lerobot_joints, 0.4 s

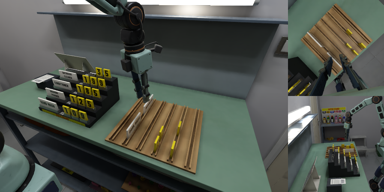R joints 9 11 -18 112 3 48 1, 441 -200 202, 14 -9 -99, -50 -87 0, 30. Torso joints 373. Base. Camera -7 -391 505, 78 32 -53, 39 -92 1
{"j1.pos": 9.4, "j2.pos": 10.6, "j3.pos": -17.7, "j4.pos": 112.1, "j5.pos": 3.3, "j6.pos": 48.3, "j7.pos": 1.1, "grip.pos": 22, "t1.pos": 372.8, "forward.pos": 0.0, "left.pos": 0.0, "turn_left.pos": 0.0}

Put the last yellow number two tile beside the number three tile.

{"j1.pos": 25.2, "j2.pos": 15.9, "j3.pos": -17.2, "j4.pos": 112.4, "j5.pos": 12.7, "j6.pos": 44.5, "j7.pos": -38.0, "grip.pos": 22, "t1.pos": 372.8, "forward.pos": 0.0, "left.pos": -0.2, "turn_left.pos": 0.0}
